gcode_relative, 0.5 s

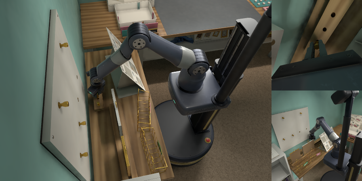R 625 -99 71, 14 -12 -98, -70 -71 -1, 16. Base. Camera 525 661 1136, -12 -57 -81, -98 20 0

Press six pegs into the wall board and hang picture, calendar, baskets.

G91 G1 X-14.0 Y20.1 Z104.2 A3.7 B-14.7 C-3.6 S0.0
